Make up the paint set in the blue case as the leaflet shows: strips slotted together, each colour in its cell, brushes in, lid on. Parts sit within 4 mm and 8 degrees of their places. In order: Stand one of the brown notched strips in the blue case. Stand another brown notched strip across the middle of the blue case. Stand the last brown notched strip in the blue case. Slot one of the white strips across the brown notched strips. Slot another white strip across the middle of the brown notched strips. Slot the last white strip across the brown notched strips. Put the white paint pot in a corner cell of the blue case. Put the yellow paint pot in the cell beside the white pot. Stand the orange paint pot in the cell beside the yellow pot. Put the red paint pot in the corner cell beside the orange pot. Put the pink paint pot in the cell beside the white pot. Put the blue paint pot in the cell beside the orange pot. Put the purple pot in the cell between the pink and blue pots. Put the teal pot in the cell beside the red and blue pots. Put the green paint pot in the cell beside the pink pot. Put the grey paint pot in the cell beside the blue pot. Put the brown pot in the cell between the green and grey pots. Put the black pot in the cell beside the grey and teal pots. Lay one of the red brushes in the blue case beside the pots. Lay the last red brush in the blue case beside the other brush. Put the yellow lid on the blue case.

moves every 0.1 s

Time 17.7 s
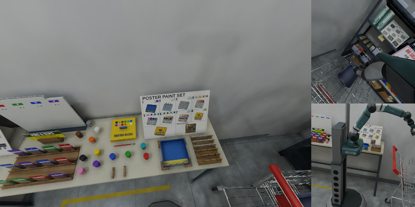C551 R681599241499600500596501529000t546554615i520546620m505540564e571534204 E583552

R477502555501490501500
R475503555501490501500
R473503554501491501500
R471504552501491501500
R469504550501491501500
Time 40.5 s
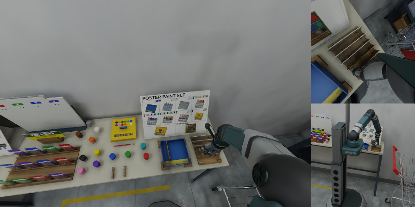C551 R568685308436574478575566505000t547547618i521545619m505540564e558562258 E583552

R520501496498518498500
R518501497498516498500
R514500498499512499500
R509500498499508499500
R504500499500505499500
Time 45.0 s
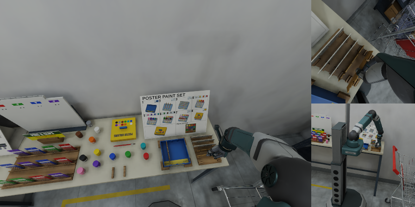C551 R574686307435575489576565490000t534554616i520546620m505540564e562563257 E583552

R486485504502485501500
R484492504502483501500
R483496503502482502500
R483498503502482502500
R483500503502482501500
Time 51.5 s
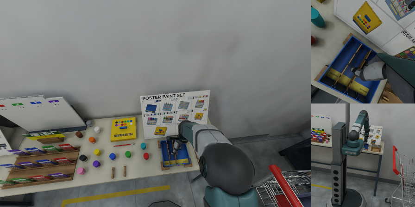C551 R533693312496575434504566575000t547547618i520545620m505540564e535569267 E583552

R503481500500501500500
R507480500500507500500
R513484500499513499500
R517490501498516499500
R518495501498517499500
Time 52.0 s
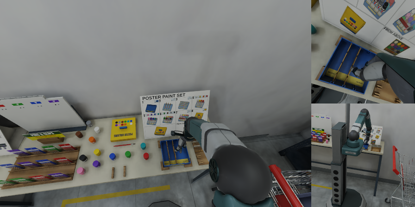C551 R538686313485574435518567572000t547547618i520545620m505540564e539564263 E583552

R518497501499518499500
R517498501499518499500
R518499500499518499500
R518500500499518499500
R517500500499518499500
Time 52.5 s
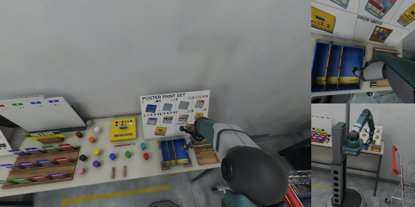C551 R547685313466574441542568561000t547547618i520545620m505540564e545564263 E583552

R517500500499518499500
R517500500499518499500
R518500500499518499500
R517500500498518499500
R517500500498517499500
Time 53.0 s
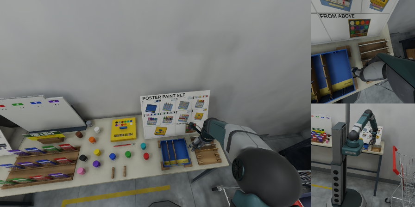C551 R555685314451573453560568542000t547547618i520545620m505540564e550564262 E583552

R517501500499517499500
R517501499499518498500
R516500499499518498500
R516500500498518498500
R517500500498518498500
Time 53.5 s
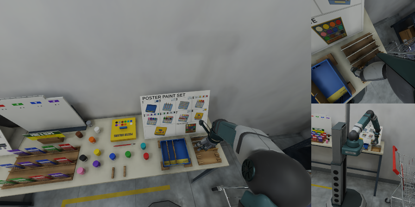C551 R564685314440574469572567519000t547547618i520545620m505540564e555565261 E583552

R517500500498518498500
R516500499498517498500
R515500499498517498500
R515500500499517498500
R514500500499515498500
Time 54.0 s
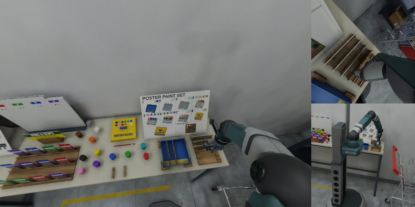C551 R572685314435575486576565493000t547547618i520545620m505540564e560566260 E583552

R510500500499511499500
R507500500499508499500
hold
hold
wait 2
Rt498507497
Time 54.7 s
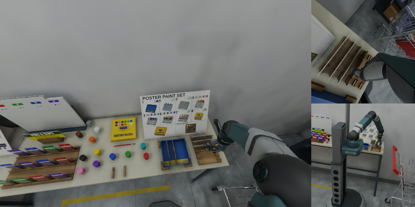C551 R575685315435575492576564485000t547547618i520545620m505540564e562566260 E583552

hold
Rt499506497
hold
hold
hold
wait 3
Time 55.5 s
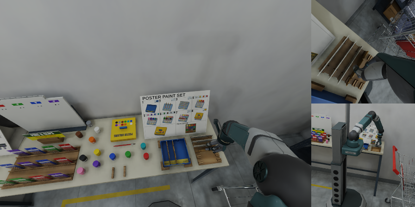C551 R574685315435575492576564485000t546554615i520545620m505540564e562566260 E583552

R500506499
R500512499
R500514499
R500512500
R500510500
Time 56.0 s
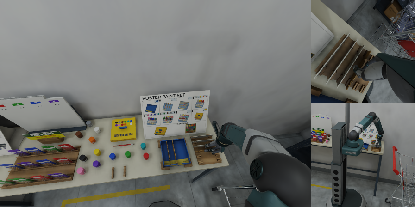C551 R574691314435575492576564485000t546554615i520545620m505540564e562569261 E583552

R499509500
R500505500
R500502500
hold
hold
Rt489500503
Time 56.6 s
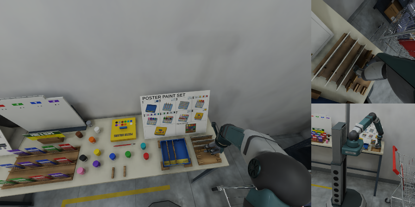C551 R574693314435575492576564485000t546554615i520545620m505540564e563571262 E583552

Rt480501503
Rt480501502
Rt481502500
Rt480499500i500499499
Rt478497501i500498499
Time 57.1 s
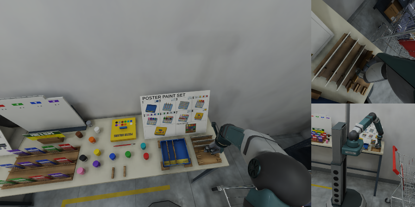C551 R574693315435576492576564486000t534554617i520546620m505540564e563571262 E583552

Rt479497500
Rt479500499i501498499
Rt480503499
hold
hold
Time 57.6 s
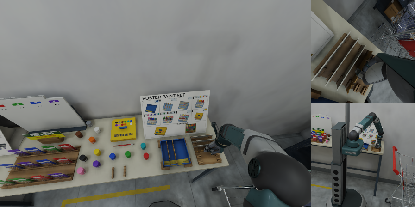C551 R574693314435576492576564485000t534552617i521544619m505540564e563571262 E583552

R500490499
R500480499500499500500
R496476500501494501500
R492480500501489501500
R489486501502485502500
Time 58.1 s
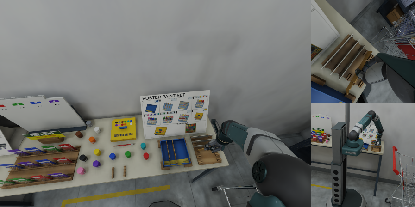C551 R572684314435575486576564494000t534552617i521544619m505540564e561565259 E583552

R488492501502483502500
R488496501502482502500
R488498501502482502500
R487499501503482502500
R487500500503482501500
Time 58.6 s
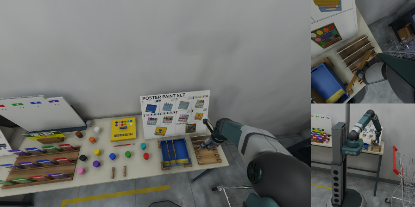C551 R566682314441574469572566521000t534552617i521544619m505540564e557563259 E583552

R487500500502482501500
R487500501502482501500
R487501501502482501500
R486501500502482501500
R486500500502482501500
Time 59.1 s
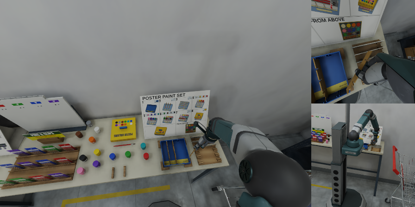C551 R559683314452575454560566545000t534552617i521544619m505540564e553563260 E583552

R487500500502482501500
R487501500502482501500
R486501500502482501500
R486500500502482501500
R486500500502482501500
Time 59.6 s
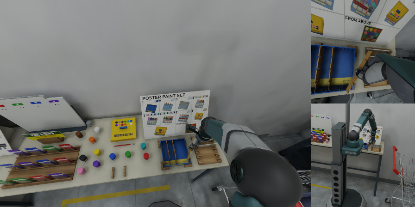C551 R552683314468576443540565564000t534552617i521544619m505540564e548562261 E583552

R486501500502482501500
R486501500502482501500
R486501500502483501500
R486501499502483501500
R487500499502483500500
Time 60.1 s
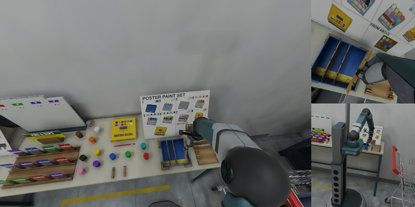C551 R546684314486578439517563576000t534552617i521544619m505540564e544562262 E583552

R488500499502485500500
R491500500501488500500
R494500500501492500500
R497500500
R499500499500499500500
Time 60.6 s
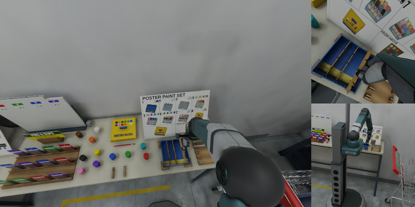C551 R542684314496579439505561579000t534552617i521544619m505540564e541561262 E583552

hold
R500500500
R500500500501500500500
R499503500503500500500
R499505499505501500500
R499507499504501500500
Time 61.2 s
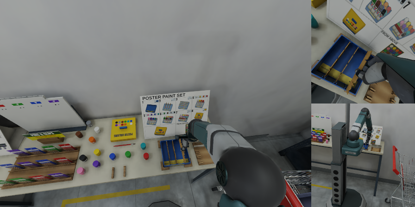C551 R542685314496581442506558581000t534552617i521544619m505540564e540561261 E583552

R500506499
R500505499
R500502498
R500503498498500500500
R501504500497500500500
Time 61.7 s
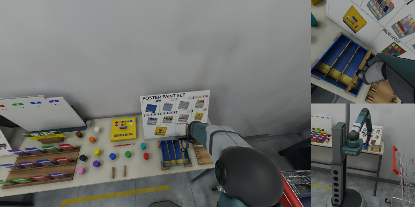C551 R542688313496581441506559581000t534552617i521544619m505540564e541561262 E583552

R501506502496500500500
R500507502496500500500
R499509501
R499510500
R500509500
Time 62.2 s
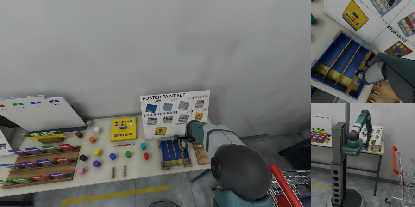C551 R542691314495578438506562578000t534550617i521542618m505540564e541566265 E583552

R500510499500500500500
R500512499
R501513499
hold
R502506499
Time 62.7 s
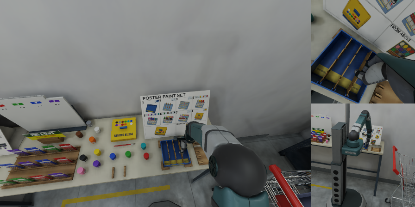C551 R542694314496579438506562578000t535549618i520542618m505540564e541568266 E583552

Rt485511498i500507503m501500499
Rt483517495i499510504
Rt483520492i499512505
Rt491506500i499513505
Rt503496502i501511505
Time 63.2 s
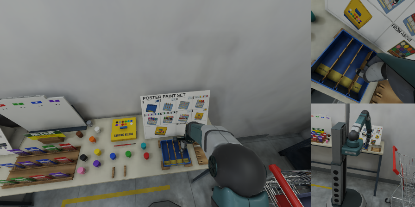C551 R541694314496579438505562578000t534553619i519552622m506540563e541568267 E583552

Rt504488504i503506503
Rt506483503i502495499
R502501499t508483502i500490497m499501502
Rt511489498i498486493m499501503
Rt512504495i498485491m499502504
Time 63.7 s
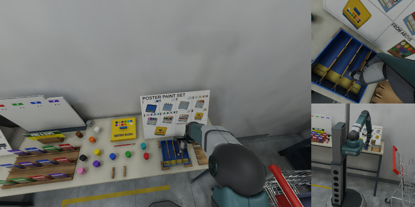C551 R541695314496579438505562578000t548534621i520543618m505540564e541568266 E583552

R501501499t512511493m499502504
Rt507511495i500501500m500502503
Ri501508505m501501502
Rt500504499i501516508m503500499
Rt500503500i501516508m503499497
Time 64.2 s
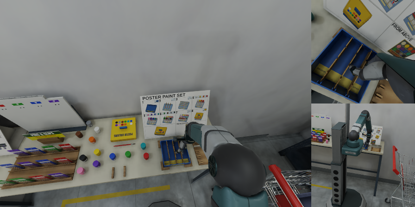C551 R541695314496579438505562578000t556546615i521548621m506541566e541568266 E583552

Rt500503499i501516506m503498494
R502500500500500500500t499504498i500507503m502497494
R502499500500494500500t500501499i500495498m500498495
R502499500500488500500t500498501i499484493m497499500
R501497501500489500500m496501505
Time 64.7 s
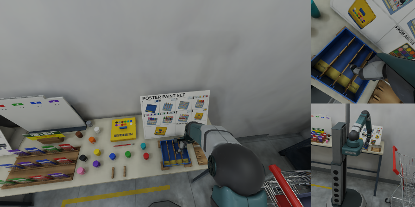C551 R542695314503578438496562578000t556548615i520546620m506538560e540569266 E583552

R501496500i500494497m496502507
R500493500500501500500t497499502i500501501m499502504
R500491499500505500500t494500502i500502501m501501500
R503485500500509500500t494500502m502500499
R507480500500511500500t495500501
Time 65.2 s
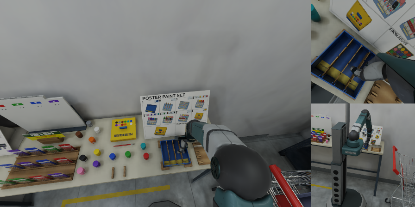C551 R543690314499578438501562578000t550547617i520545619m505540564e541566265 E583552

R516475501500508500500
R522473502
R521477503
R515484502
R508492500
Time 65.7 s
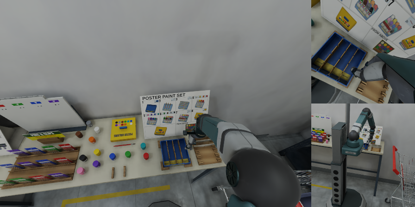C551 R551679315496579438505562578000t548547618i520545619m505540564e545560260 E583552

R503497500
hold
hold
Rt488492505i501518505m500496514
Rt470468507i501530506m499518552
Rt472460506i501542505m499546557
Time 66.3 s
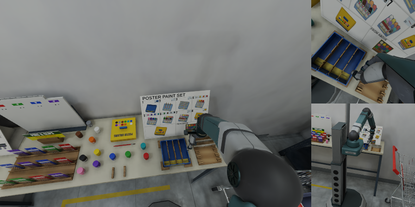C551 R552679315496578438505562578000t535536623i521562624m505537587e545560260 E583552

Rt483457501i500537502m499560539
Rt492468498i500530498m499551511
hold
Rm500512499
hold
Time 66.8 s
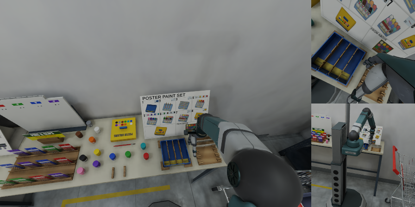C551 R552679315496578438505562578096t515489623i521605624m504605625e545560260 E583552

Rt500499500i500501500
Rt500505501i500493501m500493500
R500498501503500500500t500511501i500484501m500487500
R501496502506498499500t500513501m500487500
R501496502510496498500t500511501i500489500m500487500
